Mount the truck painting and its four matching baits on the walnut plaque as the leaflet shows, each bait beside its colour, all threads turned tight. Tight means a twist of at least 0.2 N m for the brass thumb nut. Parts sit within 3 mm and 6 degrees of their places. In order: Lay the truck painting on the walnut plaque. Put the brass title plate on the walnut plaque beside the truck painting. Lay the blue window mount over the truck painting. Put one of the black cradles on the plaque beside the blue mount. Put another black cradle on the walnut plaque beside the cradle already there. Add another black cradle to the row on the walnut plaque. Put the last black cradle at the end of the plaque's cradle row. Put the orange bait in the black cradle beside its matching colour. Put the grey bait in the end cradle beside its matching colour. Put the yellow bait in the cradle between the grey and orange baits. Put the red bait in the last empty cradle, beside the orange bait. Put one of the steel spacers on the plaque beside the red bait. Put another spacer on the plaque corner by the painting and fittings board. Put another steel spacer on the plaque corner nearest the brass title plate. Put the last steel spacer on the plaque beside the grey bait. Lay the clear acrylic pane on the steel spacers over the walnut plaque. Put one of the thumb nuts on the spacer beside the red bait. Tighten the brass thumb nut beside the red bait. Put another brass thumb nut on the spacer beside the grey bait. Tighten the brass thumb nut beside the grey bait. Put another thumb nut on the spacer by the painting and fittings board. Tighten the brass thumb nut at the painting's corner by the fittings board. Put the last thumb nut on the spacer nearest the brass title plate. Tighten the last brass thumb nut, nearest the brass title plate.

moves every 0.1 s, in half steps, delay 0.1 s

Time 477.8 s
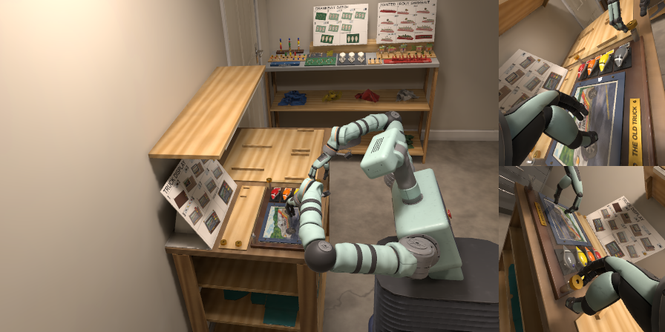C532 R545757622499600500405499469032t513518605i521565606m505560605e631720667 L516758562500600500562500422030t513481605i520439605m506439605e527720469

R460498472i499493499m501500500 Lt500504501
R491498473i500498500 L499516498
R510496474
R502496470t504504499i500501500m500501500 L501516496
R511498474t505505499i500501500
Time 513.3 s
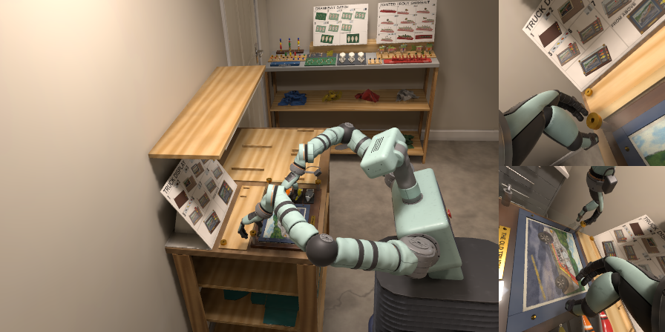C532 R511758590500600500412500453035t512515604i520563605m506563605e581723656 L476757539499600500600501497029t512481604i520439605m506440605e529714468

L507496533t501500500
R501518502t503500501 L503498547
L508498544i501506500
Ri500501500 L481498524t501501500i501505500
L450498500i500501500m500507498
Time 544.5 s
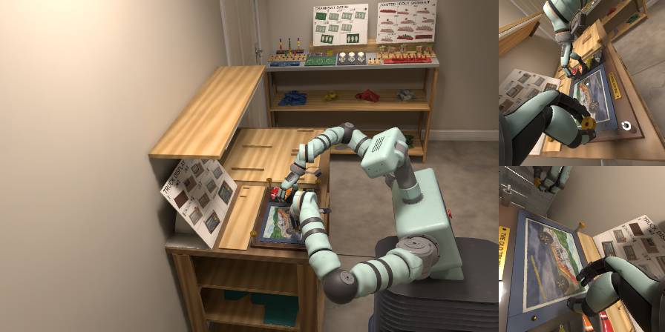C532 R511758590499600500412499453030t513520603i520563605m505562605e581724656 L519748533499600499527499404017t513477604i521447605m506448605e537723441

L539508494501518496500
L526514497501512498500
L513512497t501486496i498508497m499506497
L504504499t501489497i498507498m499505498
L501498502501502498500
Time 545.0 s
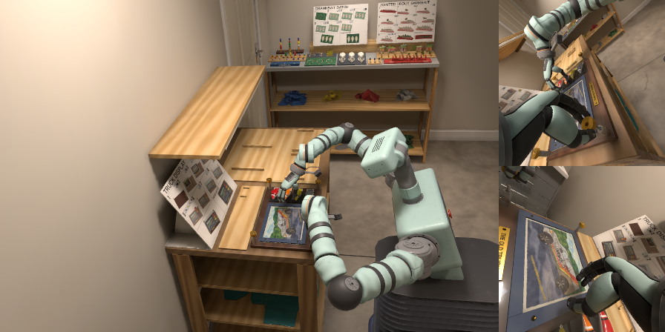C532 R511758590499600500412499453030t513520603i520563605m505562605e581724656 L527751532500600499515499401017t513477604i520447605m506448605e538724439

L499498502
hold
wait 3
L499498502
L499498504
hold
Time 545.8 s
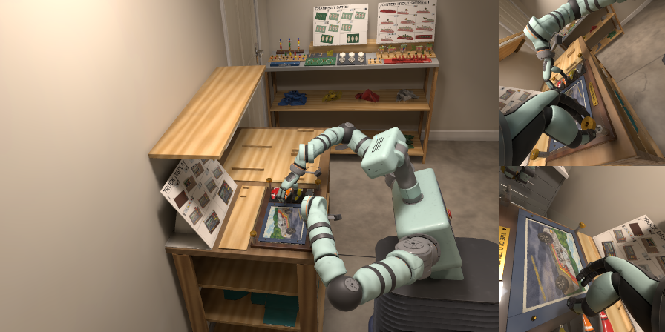C532 R511758590499600500412499453030t513520603i520563605m505562605e581724656 L526751532500600500514500401017t513477604i520447606m505448605e538725439

hold
hold
L497502503499500502500
L496508505
L498510506
L499512504
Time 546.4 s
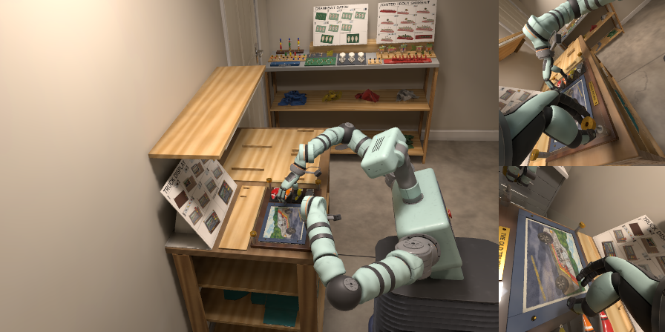C532 R511758590499600500412499453030t513520603i520563605m505562605e581724656 L526752533500600499514499401017t513477604i520447606m505448605e537725440

L499514502
L500512500
L502510501
L502508501
L499504502t500487497
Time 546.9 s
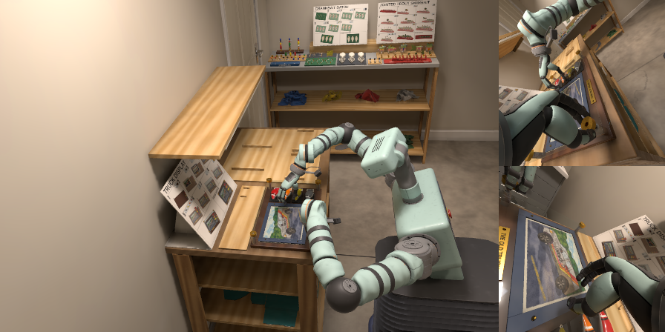C532 R511758590499600500412499453030t513520603i520563605m505562605e581724656 L526756533500600499514499401017t513477604i520447606m505448605e537727439

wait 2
Lt500493498i500504499m500502499
Lt500500499i500499500m500499500
Lt500501500
Lt500501500i500498500m500498500
Lt500502500i500498500m500498500
Lt500502500i500497500m500497500
Lt500504500i500494500m500493500
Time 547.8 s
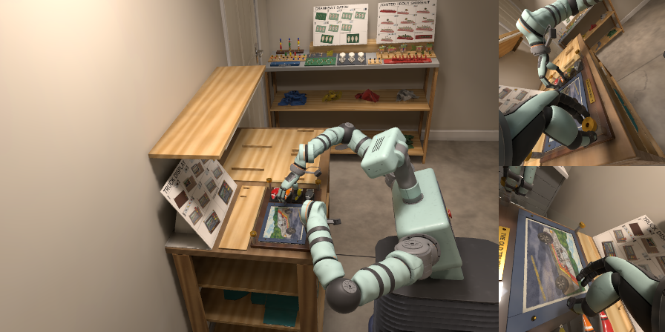C532 R511758590499600500412499453030t513520603i520563605m505562605e581724656 L526756533500600499514500401023t512481604i520444606m505445605e537727439

Lt500502500m500494500
Lt501500500
hold
Lt500499500
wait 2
L486502482500498500500
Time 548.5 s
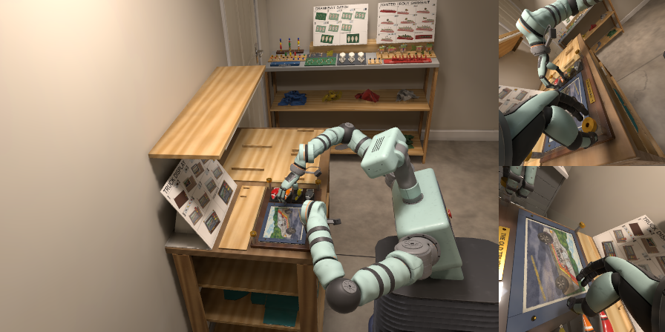C532 R511758590499600500412499453030t513520603i520563605m505562605e581724656 L526756533500600499514500401030t513482604i520439606m505439605e537727439

L476504466
L499502483
L527500508i499505499
L542498508i500507499
L541498501i500507499
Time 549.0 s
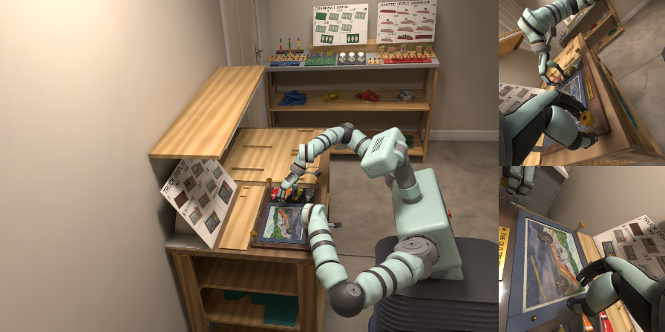C532 R511758590499600500412499453030t513520603i520563605m505562605e581724656 L528757530499600500515500401033t512482604i520437605m505435606e540727436

L518500526i500505499
L488500551501500498500i500501500m501507499
L476498533i500498500m500503499
L477498502m500501500
L473500499
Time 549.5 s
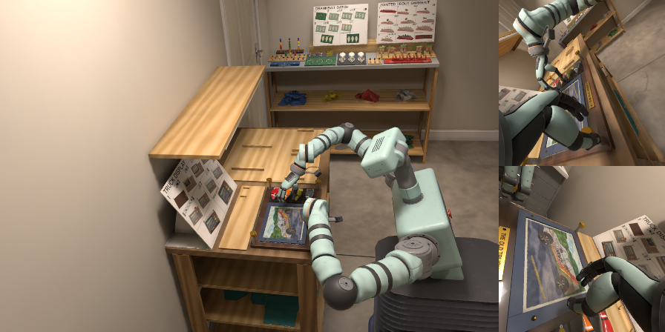C532 R511758590499600500412499453030t512520603i519563605m505562605e581724656 L527757535500600500515500401033t517486605i520440605m505440605e536727441

L470500502t495495499m500499500
L478500475t494491499
L492500448t496489499
L515498469t499496500
L532498503t501500500
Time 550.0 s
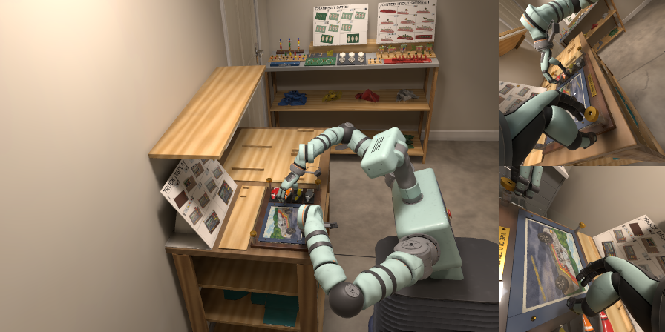C532 R511758590499600500412499453030t513520603i520563605m505562605e581724656 L524757529500600500516500401030t511480604i519435605m505439605e539728436

L543500508t501502500i501505500
L541498503t501502500i501507500
L517498528
L488498551i500501500m501507499
L476500533m500503500
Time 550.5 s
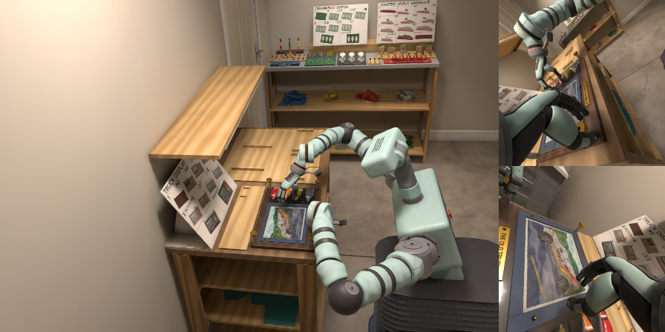C532 R511758590499600500412499453030t512520603i519563605m505562605e581724656 L529757535500600500515500401029t512482604i520441605m505439605e536727441

L477500502i500499500m500501500
R502520501 L474500497e500500500
L470500502t495495500m500499500
R501520502 L477500477t494492499
L491498450t495490499
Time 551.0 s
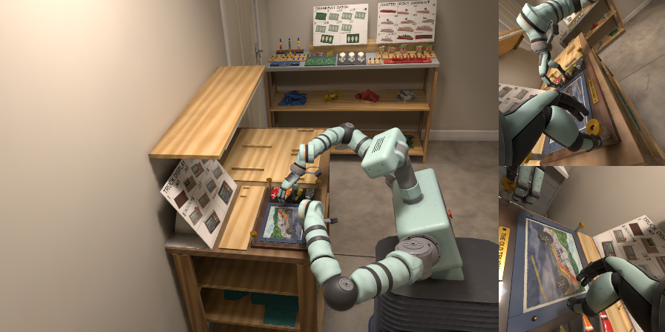C532 R511758590499600500412499453030t512520603i519563605m505562605e581724656 L523757533500600500515500401032t513484605i520440605m505439605e537728440

L516498467t499496499
R501518502 L533498501t501500500
L542498508t502502500i500506499
L541498503i499507499
L517500528m500505499
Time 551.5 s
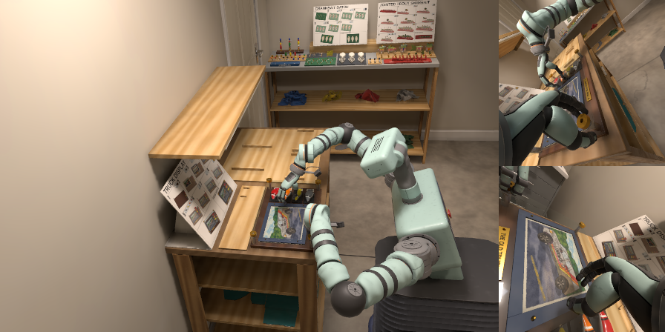C532 R511758590499600500412499453030t513520603i520563605m505562605e581724656 L530757530500600500516500401032t512481604i520440605m505433606e540726435

L489500553i500501500m500507498
L476498535i500499500m500503499
L477498502
L474500497t497496500m500500501
L470500502t495495500
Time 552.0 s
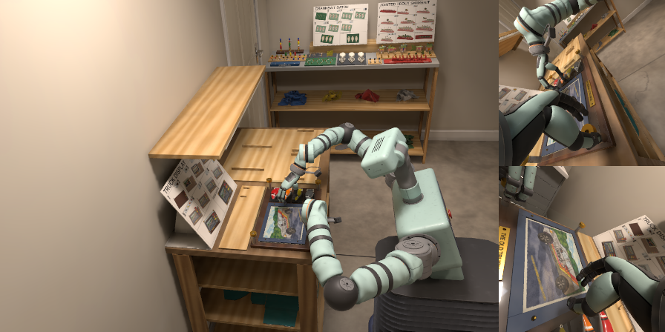C532 R511758590499600500412499453030t512520603i519563605m505562605e581724656 L525757535500600500515500401036t517488605i520440605m505440605e536728441

L477500477t494492499
R501520502 L491498450t495490499
L516498467t499496500
L533498501t501500500
R503518503 L542498508
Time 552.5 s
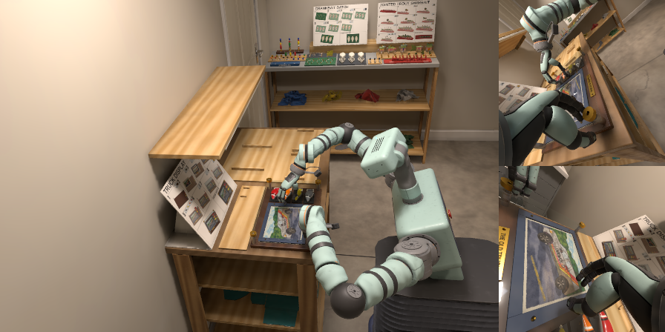C532 R511758590499600500412499453030t513519603i520563605m505562605e581724656 L526757530500600500516500401031t511480604i519434606m505440606e540727436

L541498503t501502500i501507500
L517500528i501505500
R501518502 L489500553i500501500m501507498
L476498533
R501520502 L477498502m500500499
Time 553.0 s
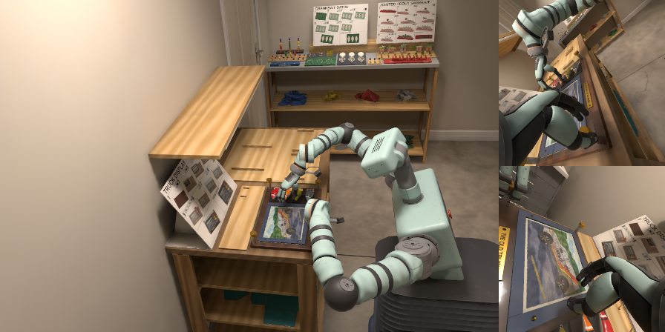C532 R511758590499600500412499453030t513520603i520563605m505562605e581724656 L528757536500600500515500401033t515486605i520440605m506440605e536727442

L473500499t497496499i500499500m500499500
L470500502t495495499
L478500475t494491499
L491500450t495490499
L515498469t499496500
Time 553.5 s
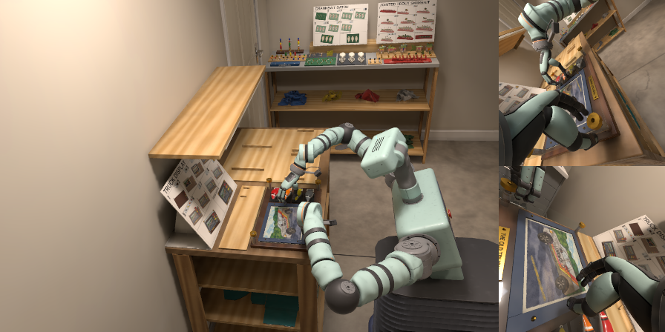C532 R511758590499600500412499453030t513519603i520563605m505562605e581724656 L523757530500600500515500401029t511481604i520439605m505439605e539729437

L532498503t501500500
L542500508t502502500i500506499
R503518503 L541498503i500507499
L517498528m500505500
R501518502 L487498553i500501500m500507499
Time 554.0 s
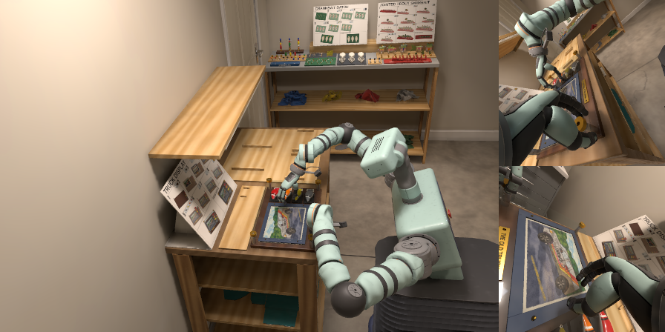C532 R511758590499600500412499453030t512520603i519563605m505562605e581724656 L530757532500600500515500401030t512482604i520441605m505437606e538727438

L476500533i500499501
L477500500m500501500
L474500497t497496500i500499500m500499500
L470500502t495495500
L477500477t494492500
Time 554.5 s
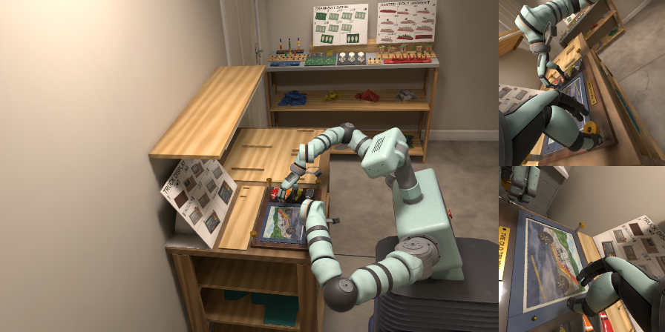C532 R511758590499600500412499453030t512520603i519563605m505562605e581724656 L524757535500600500515500401036t515488605i520440605m505440605e535729442

R501520502 L491498450t495490499
L515498469t499496499
R501518502 L532498503t501500500
L542500508t502502500
L541500503i500507499
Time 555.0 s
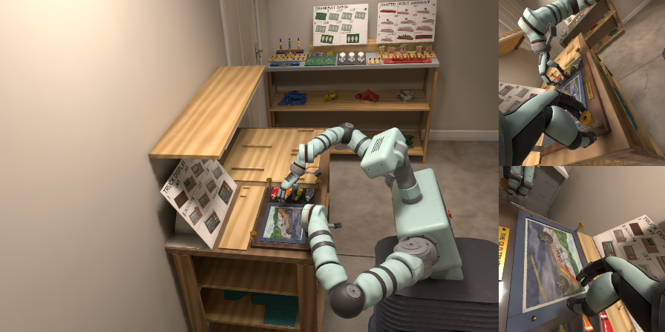C532 R511758590499600499412499453030t513519603i520563605m505562605e581724656 L528757530500600500516500401032t512481604i520437605m505435606e540728436

L517498528
L490498551i500501500m501507499
L476500533
L475498501i500499501m500501500
L473500499
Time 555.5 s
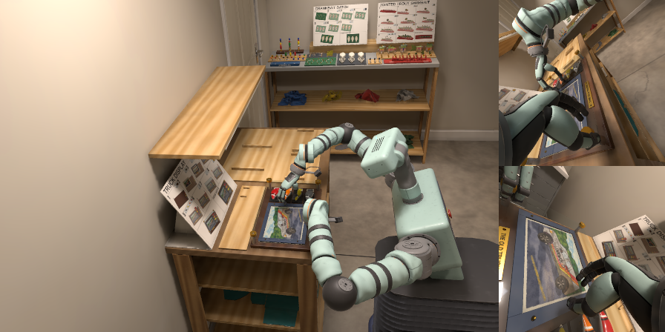C532 R511758590499600500412499453030t513520603i520563605m505562605e581724656 L527757535500600500515500401033t517485605i520440605m506440605e536728441

L473500509t494495500m500499500
L480500511
Lt495488499
Lt498488499
Lt500489499
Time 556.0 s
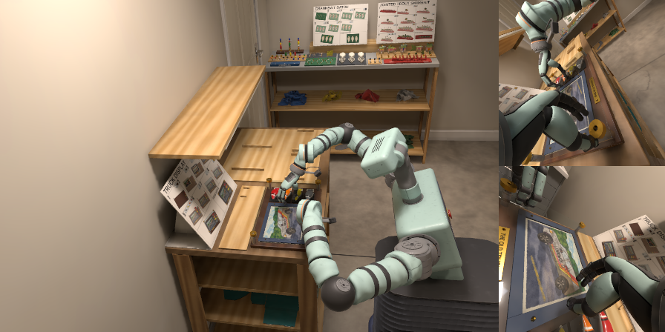C532 R511758590499600500412499453030t512519603i519563605m505562605e581724656 L523758536500600500515500401032t509485605i520440606m506439605e534729443

Lt502491499
L501498488
L498498456t504494499
L506498450t504497499
L521498483t502503500
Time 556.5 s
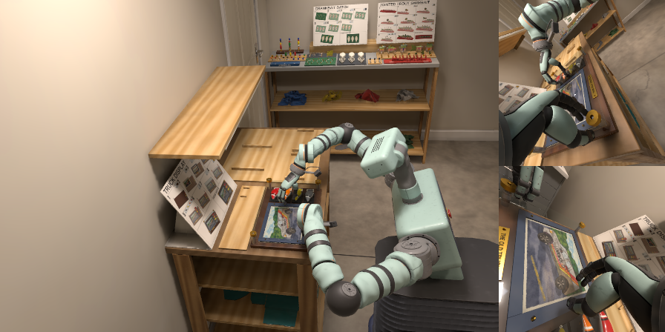C532 R511758590499600500412499453030t513519603i520563605m505562605e581724656 L523757529500600500516500401025t512476604i520436606m506439605e539729436

L535498508t501506501i500503499e502488501
L545498504i501506499
L533498509i501506499
L503498540m500507499
R501516502 L482500549i500501500m500506499
